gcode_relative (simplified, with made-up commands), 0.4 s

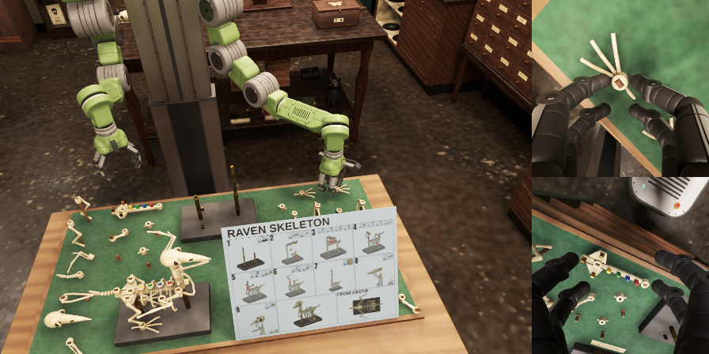R 365 -182 157, 0 0 -100, -45 89 0, 79, tips 18 -51 147, 18 44 147, -18 44 147, -18 -44 147. L 448 498 35, -3 4 -100, 78 -63 -5, 20, tips 18 18 147, 18 -19 147, -18 -18 147, -18 18 147. Base. Camera 1360 179 979, -72 8 -69, 14 99 -4

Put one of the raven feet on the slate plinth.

T1 G91 G1 X15.5 Y7.4 Z-26.7 A0.3 B0.4 C15.5 S47.5
T1 M100 (thumb) 0.0 11.3 -0.1
T1 M100 (index) 0.0 -14.9 0.0
T1 M100 (middle) 0.0 -14.9 0.0
T1 M100 (ring) 0.0 14.9 0.0
T2 G91 G1 X0.0 Y0.0 Z0.0 A0.0 B0.0 C0.0 S0.4
T2 M100 (thumb) 0.0 -0.9 -0.2
T2 M100 (index) 0.0 6.2 0.2
T2 M100 (middle) 0.0 6.0 0.0
T2 M100 (ring) 0.0 -6.2 0.1
